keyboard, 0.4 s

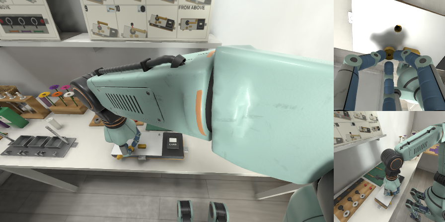R -139 387 196, 1 100 0, 96 -1 -29, 15, tips 0 -15 146, 13 9 147, -13 7 146. Base. Head 3 45. Camera 468, 0 71 70, 100 0 0

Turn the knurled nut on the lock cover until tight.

> f3 q23 j1 z15 thumb 0 -6 0 index 7 3 0 middle -6 4 0
